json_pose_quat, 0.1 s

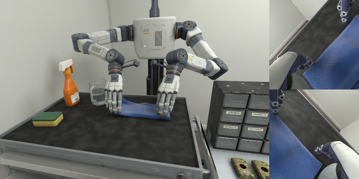R 615 -99 31, 0 0 -100, 97 23 0, 96, tips 15 -12 123, 21 105 124, 4 106 125, -12 107 122, -28 103 103. L 611 102 32, 0 0 -100, -96 29 0, 96, tips 15 12 123, 21 -101 126, 4 -107 126, -13 -107 122, -28 -102 104. Base. Camera 1203 120 331, -91 -22 -35, -22 97 -4
{"right": {"position": [0.615, -0.099, 0.031], "rotation": [0.001, 0.622, 0.783, 0.000], "gripper": 0.096, "thumb": [0.015, -0.012, 0.123], "index": [0.021, 0.105, 0.124], "middle": [0.004, 0.106, 0.125], "ring": [-0.012, 0.107, 0.122], "little": [-0.028, 0.103, 0.103]}, "left": {"position": [0.611, 0.102, 0.032], "rotation": [0.001, -0.596, 0.803, 0.000], "gripper": 0.096, "thumb": [0.015, 0.012, 0.123], "index": [0.021, -0.101, 0.126], "middle": [0.004, -0.107, 0.126], "ring": [-0.013, -0.107, 0.122], "little": [-0.028, -0.102, 0.104]}, "base": [0.000, 0.000, 0.000]}

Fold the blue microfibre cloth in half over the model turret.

{"right": {"position": [0.611, -0.099, 0.028], "thumb": [0.015, -0.011, 0.123], "index": [0.022, 0.105, 0.124], "middle": [0.004, 0.106, 0.126], "little": [-0.028, 0.104, 0.102]}, "left": {"position": [0.606, 0.102, 0.029], "index": [0.021, -0.105, 0.124], "little": [-0.029, -0.104, 0.102]}}
